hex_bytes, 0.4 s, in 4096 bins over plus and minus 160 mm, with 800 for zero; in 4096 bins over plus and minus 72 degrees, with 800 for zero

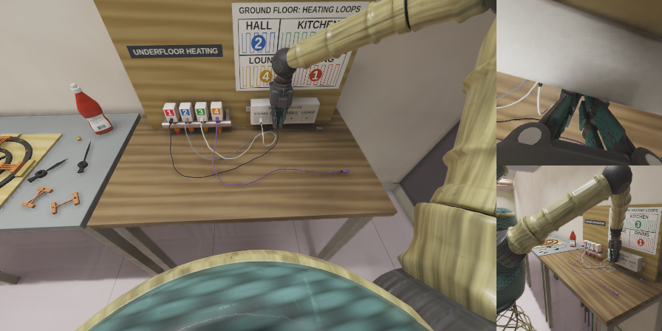R 121 505 675, 0 100 -1, 100 0 4, 12. Base. Head -12 49. Camera 594, 0 76 65, 100 0 0

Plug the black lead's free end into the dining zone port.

83C8007F9800800800FEE800800800800800
